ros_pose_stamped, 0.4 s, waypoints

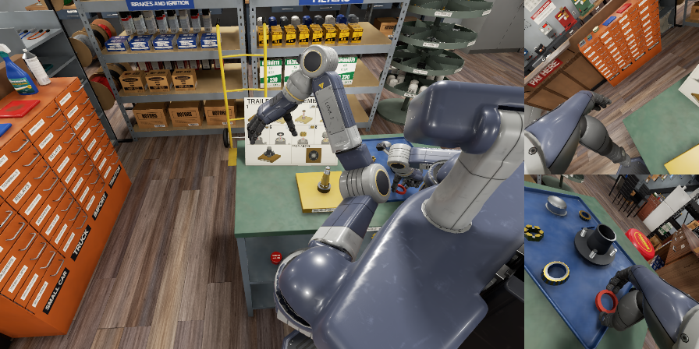R 289 -478 44, 0 0 -100, -15 -99 0, 42, tips 15 15 124, 23 71 125, 6 73 125, -10 41 62, -21 40 56. L 484 5 375, 2 -10 -99, -56 -82 7, 96, tips 15 12 123, 21 -106 124, 4 -106 125, -13 -107 122, -28 -104 102. Base. Camera -29 370 813, 61 -39 -69, -55 -84 -2
right_pose: {position: {x: 0.2894, y: -0.4778, z: 0.0443}, orientation: {x: -0.997, y: 0.076, z: -0.001, w: 0.000}}
right_gripper: {position: 0.0419}
right_thumb: {thumb_x: 0.0150, thumb_y: 0.0152, thumb_z: 0.1244}
right_index: {index_x: 0.0235, index_y: 0.0713, index_z: 0.1254}
right_middle: {middle_x: 0.0059, middle_y: 0.0727, middle_z: 0.1248}
right_ring: {ring_x: -0.0099, ring_y: 0.0407, ring_z: 0.0616}
right_little: {little_x: -0.0212, little_y: 0.0400, little_z: 0.0556}
left_pose: {position: {x: 0.4843, y: 0.0046, z: 0.3754}, orientation: {x: 0.954, y: -0.294, z: 0.024, w: 0.046}}
left_gripper: {position: 0.0960}
left_thumb: {thumb_x: 0.0150, thumb_y: 0.0120, thumb_z: 0.1231}
left_index: {index_x: 0.0211, index_y: -0.1056, index_z: 0.1242}
left_middle: {middle_x: 0.0040, middle_y: -0.1062, middle_z: 0.1253}
left_ring: {ring_x: -0.0126, ring_y: -0.1069, ring_z: 0.1215}
left_little: {little_x: -0.0282, little_y: -0.1044, little_z: 0.1022}
base: {forward: 0.0000, left: 0.0000, turn_left: 0.000}

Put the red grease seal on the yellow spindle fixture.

right_pose: {position: {x: 0.3235, y: -0.4295, z: 0.1178}, orientation: {x: -0.999, y: -0.034, z: -0.001, w: 0.000}}
right_gripper: {position: 0.0250}
right_thumb: {thumb_x: 0.0158, thumb_y: 0.0196, thumb_z: 0.1237}
right_index: {index_x: 0.0234, index_y: 0.0681, index_z: 0.1247}
right_middle: {middle_x: 0.0060, middle_y: 0.0712, middle_z: 0.1243}
right_ring: {ring_x: -0.0101, ring_y: 0.0408, ring_z: 0.0613}
right_little: {little_x: -0.0210, little_y: 0.0403, little_z: 0.0553}
left_pose: {position: {x: 0.4840, y: 0.0054, z: 0.3754}, orientation: {x: 0.954, y: -0.295, z: 0.025, w: 0.047}}
base: {forward: 0.0000, left: -0.0002, turn_left: 0.000}
